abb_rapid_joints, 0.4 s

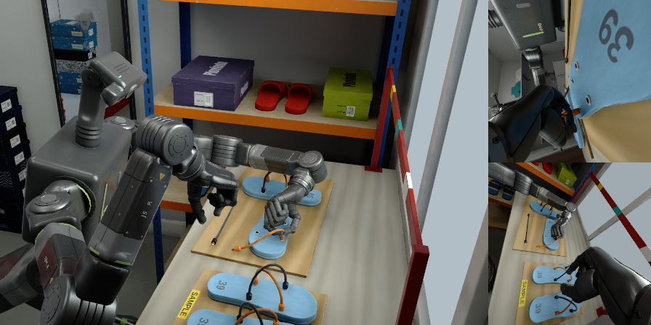R joints 109 61 -39 104 108 -105 5, 427 -281 255, 0 1 -100, 67 74 1, 11, tips 15 29 124, 15 65 125, 6 44 74, -10 40 66, -21 39 60. L joints 92 13 -66 52 134 -90 -147, 580 -52 49, 15 -83 -54, 98 20 -4, 0, tips 18 -39 105, 19 -51 107, 7 -45 63, -10 -43 56, -22 -42 51. Torso joints 134. Base. Camera 538 -1055 766, -5 89 -45, 100 8 3
T_ROB_R: MoveAbsJ [108.6,60.9,-38.6,103.5,107.9,-105.2,4.5], vmax, fine, tool0;
T_ROB_R: g_MoveTo 10.8;
T_ROB_R: Set_thumb [15.0,28.6,124.4];
T_ROB_R: Set_index [15.0,64.8,125.2];
T_ROB_R: Set_middle [6.4,44.0,74.5];
T_ROB_R: Set_ring [-10.0,40.0,65.9];
T_ROB_R: Set_little [-21.4,38.8,59.6];
T_ROB_L: MoveAbsJ [92.4,13.2,-65.9,52.1,133.6,-90.3,-147.0], vmax, fine, tool0;
T_ROB_L: g_MoveTo 0.0;
T_ROB_L: Set_thumb [18.4,-38.7,104.6];
T_ROB_L: Set_index [19.4,-50.6,106.8];
T_ROB_L: Set_middle [6.7,-45.0,62.9];
T_ROB_L: Set_ring [-10.3,-42.6,56.1];
T_ROB_L: Set_little [-22.3,-42.0,51.1];
Set_torso [134.5];
Set_base [0.0,0.0,0.0];

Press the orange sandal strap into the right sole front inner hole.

T_ROB_R: MoveAbsJ [108.7,60.7,-38.6,103.3,107.8,-105.3,4.5], vmax, fine, tool0;
T_ROB_R: g_MoveTo 10.7;
T_ROB_R: Set_thumb [14.9,28.7,124.3];
T_ROB_R: Set_index [14.6,64.8,125.1];
T_ROB_R: Set_middle [6.3,44.0,73.7];
T_ROB_R: Set_ring [-10.0,40.0,66.0];
T_ROB_R: Set_little [-20.9,38.9,59.0];
T_ROB_L: MoveAbsJ [91.6,12.7,-65.9,50.6,133.7,-91.0,-147.7], vmax, fine, tool0;
T_ROB_L: Set_thumb [20.2,-56.4,93.2];
T_ROB_L: Set_index [23.9,-33.2,93.5];
T_ROB_L: Set_middle [6.7,-45.0,62.8];
T_ROB_L: Set_ring [-10.3,-43.6,56.1];
T_ROB_L: Set_little [-21.5,-41.8,51.0];
Set_base [-0.1,0.0,0.0];
